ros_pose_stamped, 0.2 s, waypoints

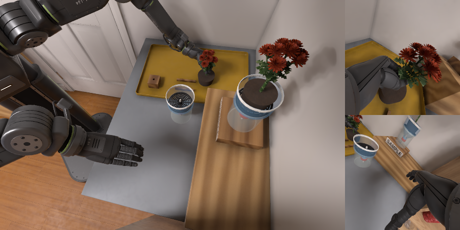R 504 237 226, -3 1 -100, 66 75 -1, 81, tips 13 -28 92, 18 106 93, 3 107 94, -10 107 91, -25 103 73. L 374 698 83, 86 -35 -38, -31 -94 16, 0, tips 12 -34 104, 21 -41 105, 5 -41 105, -8 -35 50, -18 -33 46. Base. Camera 712 303 680, -39 22 -89, 60 80 -6
right_pose: {position: {x: 0.5041, y: 0.2374, z: 0.2256}, orientation: {x: -0.354, y: -0.935, z: 0.001, w: 0.016}}
right_gripper: {position: 0.0806}
right_thumb: {thumb_x: 0.0125, thumb_y: -0.0277, thumb_z: 0.0923}
right_index: {index_x: 0.0178, index_y: 0.1062, index_z: 0.0930}
right_middle: {middle_x: 0.0032, middle_y: 0.1066, middle_z: 0.0940}
right_ring: {ring_x: -0.0104, ring_y: 0.1071, ring_z: 0.0911}
right_little: {little_x: -0.0254, little_y: 0.1025, little_z: 0.0732}
left_pose: {position: {x: 0.3742, y: 0.6977, z: 0.0833}, orientation: {x: 0.826, y: -0.090, z: 0.535, w: 0.152}}
left_gripper: {position: 0.0000}
left_thumb: {thumb_x: 0.0122, thumb_y: -0.0336, thumb_z: 0.1042}
left_index: {index_x: 0.0209, index_y: -0.0407, index_z: 0.1050}
left_middle: {middle_x: 0.0051, middle_y: -0.0414, middle_z: 0.1048}
left_ring: {ring_x: -0.0081, ring_y: -0.0348, ring_z: 0.0502}
left_little: {little_x: -0.0182, little_y: -0.0332, little_z: 0.0455}
base: {forward: 0.0000, left: 0.0000, turn_left: 0.000}

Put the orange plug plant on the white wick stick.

right_pose: {position: {x: 0.5036, y: 0.2371, z: 0.2261}, orientation: {x: -0.354, y: -0.935, z: 0.001, w: 0.016}}
right_thumb: {thumb_x: 0.0124, thumb_y: -0.0285, thumb_z: 0.0912}
right_index: {index_x: 0.0177, index_y: 0.1066, index_z: 0.0929}
right_middle: {middle_x: 0.0032, middle_y: 0.1067, middle_z: 0.0939}
right_ring: {ring_x: -0.0108, ring_y: 0.1066, ring_z: 0.0915}
right_little: {little_x: -0.0253, little_y: 0.1027, little_z: 0.0732}
left_pose: {position: {x: 0.3763, y: 0.6837, z: 0.1533}, orientation: {x: 0.830, y: -0.090, z: 0.530, w: 0.150}}
left_gripper: {position: 0.0006}
left_thumb: {thumb_x: 0.0133, thumb_y: -0.0400, thumb_z: 0.1019}
left_index: {index_x: 0.0194, index_y: -0.0374, index_z: 0.1037}
left_middle: {middle_x: 0.0049, middle_y: -0.0393, middle_z: 0.1038}
left_ring: {ring_x: -0.0081, ring_y: -0.0349, ring_z: 0.0501}
left_little: {little_x: -0.0180, little_y: -0.0332, little_z: 0.0454}
base: {forward: 0.0000, left: 0.0001, turn_left: 0.000}
